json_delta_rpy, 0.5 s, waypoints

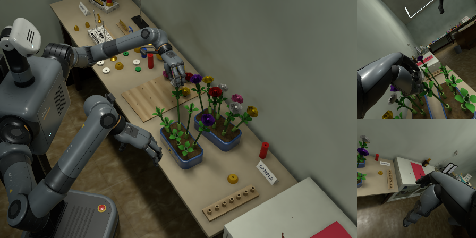R 498 -176 1260, 0 0 -100, 100 0 0, 96, tips 17 -13 122, 29 106 123, 6 107 125, -18 107 121. L 512 350 1065, 32 -45 -83, -63 56 -55, 39, tips 17 -21 124, 26 -76 125, 6 -77 125, -14 -43 56. Base. Camera 757 -931 2333, -12 64 -76, 98 19 1

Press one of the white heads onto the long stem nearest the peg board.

{"right": {"position": {"x": 1.7, "y": 0.4, "z": -0.4}, "rotation": {"roll": 0.0, "pitch": 0.1, "yaw": 0.0}}, "left": {"position": {"x": -0.6, "y": 0.4, "z": 2.2}, "rotation": {"roll": 0.1, "pitch": 0.5, "yaw": -0.1}, "grip": 0.47, "thumb": {"thumb_x": -0.1, "thumb_y": 3.7, "thumb_z": 0.2}, "index": {"index_x": 0.1, "index_y": -2.5, "index_z": -0.2}, "middle": {"middle_x": 0.0, "middle_y": -2.9, "middle_z": 0.2}, "ring": {"ring_x": 0.1, "ring_y": -0.1, "ring_z": 0.0}}, "base": {"forward": 0.1, "left": 0.0, "turn_left": 0.0}}
